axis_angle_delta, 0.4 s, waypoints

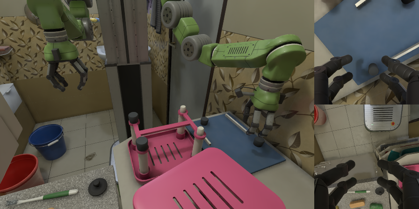R 335 -202 232, 0 0 -100, 0 100 0, 39, tips 18 -28 147, 18 27 146, -18 27 146, -18 -27 146. L 531 408 110, 0 -1 -100, -91 42 0, 52, tips 18 34 147, 18 -34 147, -18 -34 147, -18 34 147. Base. Camera 901 2 487, -82 15 -55, 18 98 -1

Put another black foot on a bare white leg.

right position: 0.0 0.0 0.0; gripper: 4.0; thumb: 0.0 0.0 0.0; index: 0.0 0.1 0.0; middle: 0.0 0.1 0.0; ring: 0.0 -0.1 0.0
left position: -0.5 3.9 -2.4; rotation: 0.11 0.01 0.99 5.0; gripper: 5.2; thumb: 0.0 0.0 0.0; index: 0.0 0.0 0.0; middle: 0.0 0.0 0.0; ring: 0.0 0.0 0.0
